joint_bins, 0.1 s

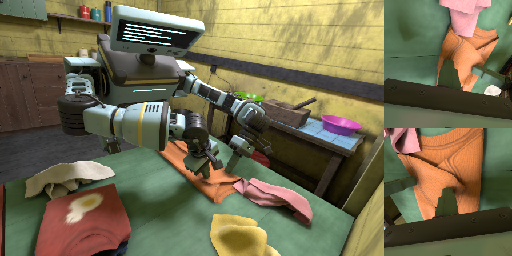R joints 124 20 -89 73 104 -71 45, 617 -23 805, 0 41 -91, 9 -91 -41, 0. L joints 112 25 -72 70 99 -76 40, 639 74 799, 0 -54 -84, -1 -84 54, 0. Torso joints 272. Base. Camera 945 -435 1203, -66 63 -41, 65 75 12

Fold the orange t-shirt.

129 130 127 132 126 126 126 0 128 128 128 128 128 128 128 0 128 128 128 128
